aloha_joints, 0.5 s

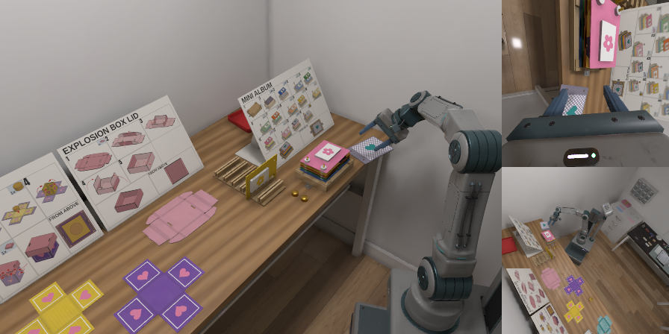R joints 75 7 -2 102 42 60 11, 292 -444 120, 62 -13 -78, 74 -24 63, 69. Torso joints 229. Base. Camera 363 725 924, 24 -74 -63, -96 -27 -5
[1.314, 0.117, -0.036, 1.787, 0.727, 1.044, 0.192, 0.62, 0.229, 0.000, 0.000, 0.000]

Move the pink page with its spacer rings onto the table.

[0.930, 0.261, 0.064, 1.428, 0.089, 1.323, 1.105, 0.62, 0.229, 0.000, 0.000, 0.000]
